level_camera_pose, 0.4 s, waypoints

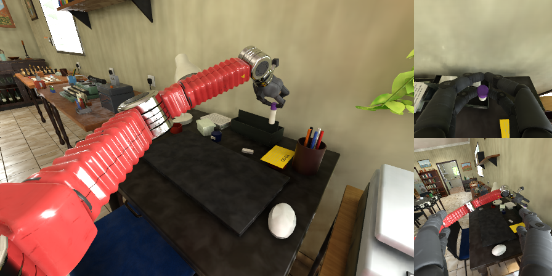R 260 -29 130, -62 17 77, 79 15 60, 126, tips 18 -74 147, 18 74 147, -18 74 147, -18 -74 147. L 262 198 686, 55 62 56, 71 0 -70, 0, tips 18 8 143, 18 -5 142, -18 -17 146, -18 16 146. Camera 1155, 0 47 88, 100 0 0
R565493283438517577579515560126t500500500i500500500m500500500r500500500 L566549421555562556571500430000t500500500i500500500m500500500r500500500

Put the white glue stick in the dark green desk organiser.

L566549421555562556571500430010t500506502i500491503m500503499r500497499
